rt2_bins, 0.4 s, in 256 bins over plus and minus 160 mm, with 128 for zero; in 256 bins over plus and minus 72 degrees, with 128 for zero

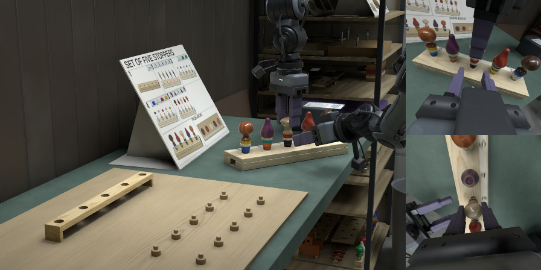R 446 -100 100, -1 0 -100, 69 -72 -1, 38. L 400 -59 64, 70 -62 -36, -67 -75 0, 43. Base. Camera 370 1478 439, 18 -96 -23, -98 -18 -1

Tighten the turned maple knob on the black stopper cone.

0 128 128 128 128 128 44 255 128 128 128 128 128 128 140 128 128 128
